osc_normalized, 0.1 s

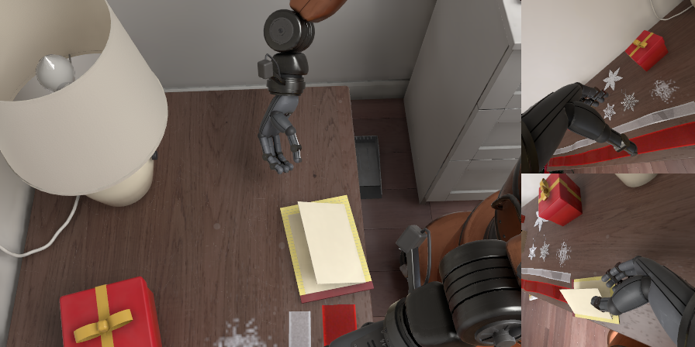R 517 -286 874, 1 98 -21, 61 -17 -77, 28, tips 12 19 104, 17 60 105, 3 59 105, -11 60 102. L 592 51 1039, 0 0 -100, -100 0 0, 81, tips 13 10 103, 18 -89 104, 3 -89 105, -11 -90 102. Camera 688 101 1693, -13 -42 -90, -92 38 -5

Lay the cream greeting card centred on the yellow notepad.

[0.000, -0.004, 0.008, 0.000, 0.000, 0.000, 0.30, 0.000, 0.000, 0.000, 0.000, 0.000, 0.000, 0.000, 0.000, 0.000, 0.000, 0.000, 0.000, 0.000, 0.000, 0.000, 0.000, 0.000, 0.000, -1.00, 0.000, 0.000, 0.000, 0.000, 0.000, 0.000, 0.000, 0.000, 0.000, 0.000, 0.000, 0.000]
